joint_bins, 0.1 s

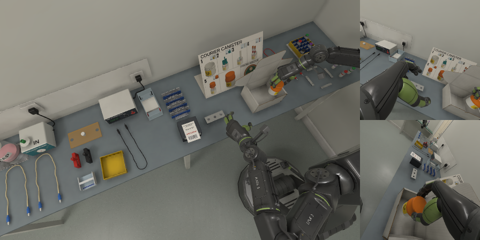R joints 94 26 -93 81 112 -54 -29, 525 -2 231, -1 4 -100, 21 98 3, 48, tips 15 15 124, 23 76 125, 6 80 125, -10 43 56, -22 42 51. L joints 37 122 -43 138 61 -18 115, 399 332 336, 45 -62 -64, -81 -59 1, 74, tips 15 -2 124, 24 -92 126, 7 -91 126, -10 -40 66, -21 -39 60. Torso joints 451. Base. Camera 174 678 1183, 36 -11 -93, -38 -92 -4

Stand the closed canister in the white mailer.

126 122 130 114 130 123 120 85 128 128 128 128 128 128 128 128 128 128 128 128 128 128 128 128 128 128 128 128 128 128 198 128 128 128 128 128 128 128 128 128 128 128 128 128 128 128 128 128 128 128
